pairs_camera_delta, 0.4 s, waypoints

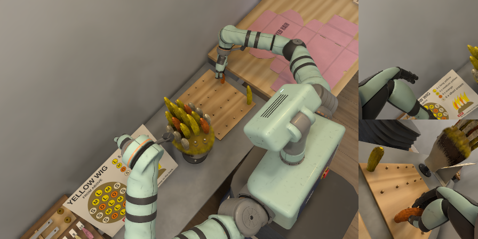R 206 -219 1404, 14 37 92, -46 84 -27, 12, tips 13 28 103, 20 53 105, 5 53 105. L -125 90 817, 12 41 91, 79 52 -34, 81, tips 13 10 103, 18 -89 104, 3 -90 105. Base. Camera 1302, -12 -41 -91

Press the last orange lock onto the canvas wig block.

R: position x=-19 y=-2 z=-83 rotation rx=+0.2 ry=+0.4 rz=+0.8 grip=-12 thumb thumb_x=+2 thumb_y=+19 thumb_z=-7 index index_x=-1 index_y=-9 index_z=-3 middle middle_x=-1 middle_y=-11 middle_z=-4 | L: position x=+0 y=+0 z=+0 rotation rx=+0.0 ry=+0.1 rz=+0.0 | base forward=+0 left=+0 turn_left=+0.0
